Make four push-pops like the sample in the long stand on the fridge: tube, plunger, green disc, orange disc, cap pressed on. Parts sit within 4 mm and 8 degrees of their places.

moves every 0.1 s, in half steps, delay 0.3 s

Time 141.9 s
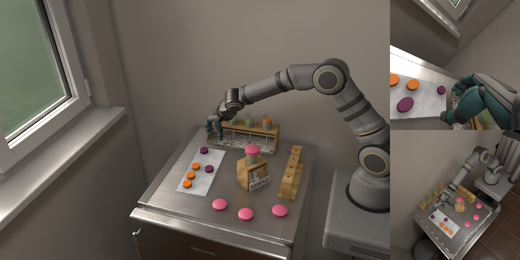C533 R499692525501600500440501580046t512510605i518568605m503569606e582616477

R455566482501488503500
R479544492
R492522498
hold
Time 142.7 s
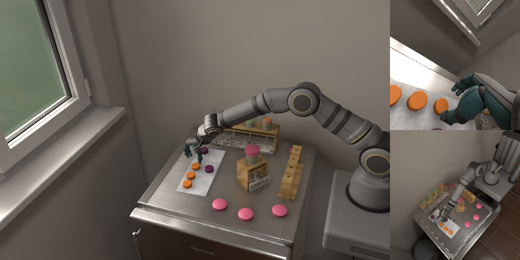C533 R482709519500600500431500573046t512510605i518568605m503569606e570630479

R502510501
R502532501
R502546501501498498500
R500544500e491522507
R500528500
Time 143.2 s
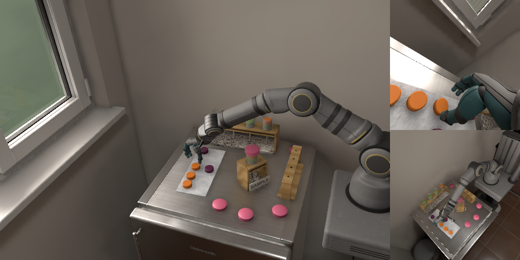C533 R482710519500600500431500573046t512510605i518568605m503569606e570631479

hold
hold
hold
R502500501t500504500i499497500m500497500
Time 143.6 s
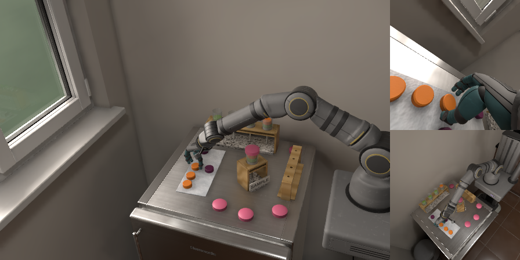C533 R482716519501600500431500572046t512510605i518568605m503569606e569634479

R502502501t500506500i499495500m500495500
Ri500495500m500495500
Rt500505500i500495500m500494500
Rt500504500i500495500m500494500
Rt500504500i500495500m500494500
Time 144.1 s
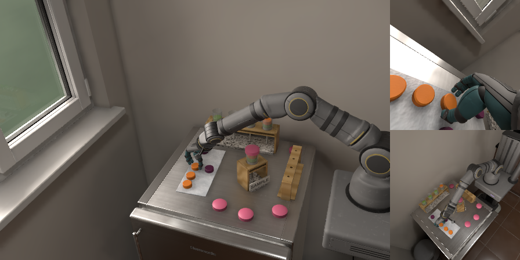C533 R483717519501600500431500572037t512515605i517564605m503564606e569634479

Rt500499500i500495500m500494500
R500496500t501503499i500498499m501499499
R502476501t501510498i500496499m501499499
R505448503500502500500t501516496i500494498m500498498
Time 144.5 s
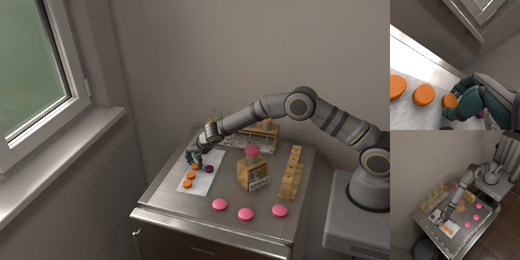C533 R483717519501600500431500572030t512516605i518560606m503559606e569634479

R521416515500504500500t501515497i500493498m500496498
R542398527500508500500i499491498m500495498
R568396542500510500500
R584402550498510499500
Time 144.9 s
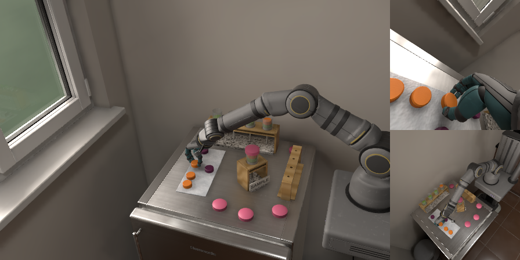C533 R483710519500600500431500573028t513519604i518560605m503560605e571630479

R598416558498510499500i500491498
R602424563498510499500
R607432566500512500500
R611438568500512500500
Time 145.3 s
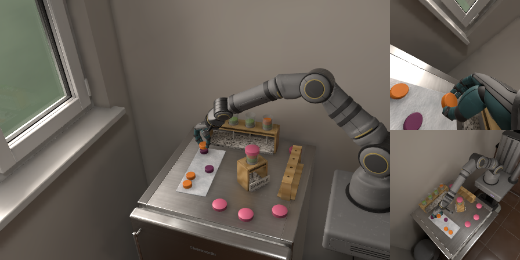C533 R496693527500600500436500576028t513518604i518559605m503559605e582617480

R613446569498512499500
R614452570499510497500
R614460570499510497500
R613470569501510498500
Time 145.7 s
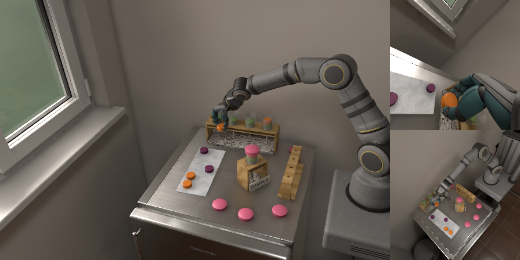C533 R515682538500600500441500581028t513518604i518559605m503559605e595609479

R595490559500510500500e546490504
R574508544
R543514525498504499500
hold
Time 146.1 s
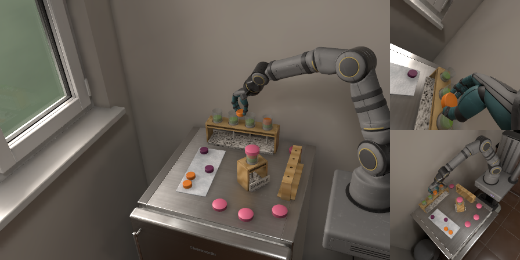C533 R534676550500600500446500584028t513518604i518559605m503559605e605605478

hold
hold
hold
hold
